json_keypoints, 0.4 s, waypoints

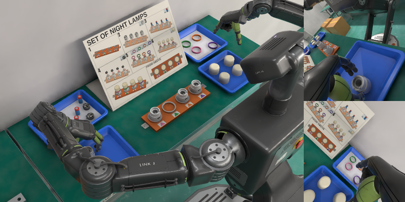R 432 -308 171, -1 0 -100, 98 18 -1, 72, tips 15 -12 123, 15 106 124, 6 43 74, -10 40 66, -21 39 60. L 425 406 57, -1 0 -100, 47 88 0, 51, tips 15 -13 125, 23 -80 126, 7 -78 125, -10 -41 66, -21 -39 60. Base. Camera -256 712 1106, 50 -44 -75, -66 -75 0
{"right": {"points": [433.0, -307.7, 291.1, 387.2, -315.8, 171.3, 477.5, -299.6, 170.8], "thumb": [15.1, -12.3, 123.0], "index": [15.5, 105.5, 123.8], "middle": [5.9, 43.4, 74.0], "ring": [-10.1, 40.2, 66.4], "little": [-21.4, 39.1, 59.9]}, "left": {"points": [426.6, 406.0, 177.0, 442.1, 437.6, 56.8, 408.2, 374.7, 57.2], "thumb": [14.9, -12.8, 124.6], "index": [23.5, -80.2, 125.6], "middle": [6.6, -78.4, 125.2], "ring": [-9.7, -40.6, 66.1], "little": [-21.1, -38.7, 59.9]}, "base": [0.0, 0.0, 0.000]}

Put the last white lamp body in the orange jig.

{"right": {"points": [432.8, -307.6, 291.1, 387.1, -315.7, 171.4, 477.3, -299.5, 170.9], "thumb": [14.9, -12.0, 123.1], "index": [15.7, 105.6, 124.2], "middle": [5.9, 43.4, 73.9], "ring": [-10.1, 40.4, 66.3], "little": [-21.1, 38.3, 60.4]}, "left": {"points": [427.4, 406.3, 169.9, 439.8, 432.0, 49.7, 412.3, 380.8, 50.0], "thumb": [15.0, -19.2, 124.6], "index": [23.5, -72.0, 125.6], "middle": [6.6, -70.2, 125.2], "ring": [-9.8, -40.7, 65.5], "little": [-20.8, -38.6, 59.8]}}
